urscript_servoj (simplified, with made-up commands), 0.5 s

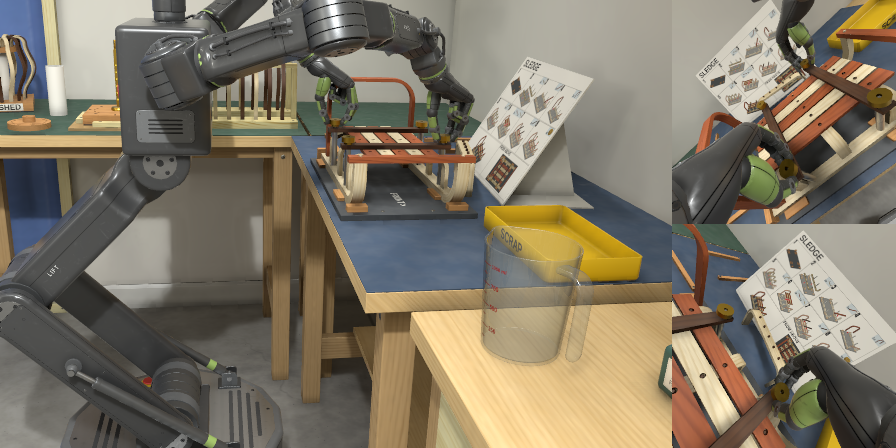R joints 114 34 -112 93 88 -50 37, 572 -105 975, -1 0 -100, 91 42 -1, 19, tips 14 29 124, 24 64 125, 6 64 126, -10 43 56, -22 42 51. L joints 132 29 -114 135 77 -69 104, 372 61 976, 0 0 -100, -100 8 0, 20, tips 16 -28 124, 24 -63 125, 7 -63 125, -10 -42 56, -22 -42 51. Torso joints 344. Base. Camera 120 -1477 1264, 16 93 -33, 99 -16 4
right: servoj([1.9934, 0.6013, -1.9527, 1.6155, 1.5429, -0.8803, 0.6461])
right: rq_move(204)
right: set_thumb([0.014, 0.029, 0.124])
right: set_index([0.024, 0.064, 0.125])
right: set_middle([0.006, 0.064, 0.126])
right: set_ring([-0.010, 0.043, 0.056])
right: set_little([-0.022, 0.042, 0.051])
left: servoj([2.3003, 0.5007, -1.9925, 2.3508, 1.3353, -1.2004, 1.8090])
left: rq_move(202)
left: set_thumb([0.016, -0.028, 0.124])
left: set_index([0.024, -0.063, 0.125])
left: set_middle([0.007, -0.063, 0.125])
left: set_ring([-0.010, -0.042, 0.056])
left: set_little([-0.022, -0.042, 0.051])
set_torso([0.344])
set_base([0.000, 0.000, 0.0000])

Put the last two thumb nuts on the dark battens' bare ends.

right: servoj([2.0757, 0.3734, -2.0453, 1.6032, 1.3727, -1.2761, 1.6104])
right: rq_move(243)
right: set_thumb([0.017, 0.043, 0.120])
right: set_index([0.022, 0.056, 0.122])
right: set_middle([0.006, 0.056, 0.123])
right: set_little([-0.021, 0.041, 0.051])
left: servoj([2.2461, 0.7665, -2.0452, 2.2840, 1.5376, -0.7441, 0.6963])
left: rq_move(242)
left: set_thumb([0.016, -0.042, 0.121])
left: set_index([0.023, -0.057, 0.123])
left: set_middle([0.006, -0.056, 0.122])
left: set_ring([-0.011, -0.042, 0.057])
left: set_little([-0.021, -0.041, 0.052])
set_torso([0.343])
set_base([0.000, 0.000, 0.0001])
